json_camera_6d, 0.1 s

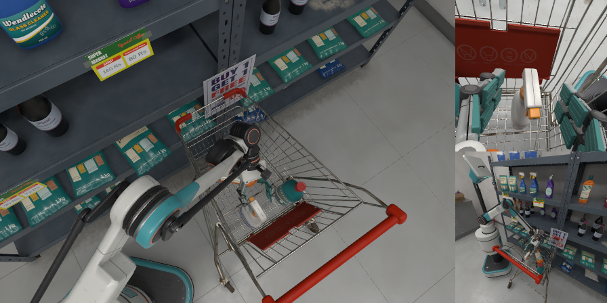R 103 166 1082, 19 87 45, -94 30 -17, 80. Camera 1844, 4 -33 -94
{"arm": {"position": [0.103, 0.166, 1.082], "rotation": [0.286, 0.392, -0.874, -0.938, 0.299, -0.173], "gripper": 0.080}}

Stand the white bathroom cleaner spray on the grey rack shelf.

{"arm": {"position": [0.103, 0.176, 1.095], "rotation": [0.287, 0.392, -0.874, -0.938, 0.299, -0.174], "gripper": 0.080}}
